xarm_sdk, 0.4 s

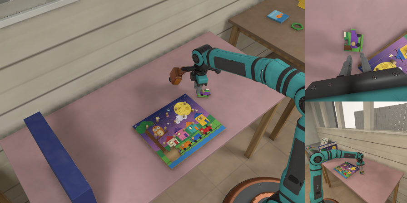R 714 36 48, 0 0 -100, -94 34 0, 26. Camera -29 746 1099, 56 -33 -76, -51 -86 0
arm.set_servo_cartesian([714.1, 35.7, 47.6, 179.9, -0.1, -110.0])
arm.set_gripper_position(197)

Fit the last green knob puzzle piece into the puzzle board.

arm.set_servo_cartesian([706.9, 17.0, 38.0, 180.1, -0.1, -110.0])
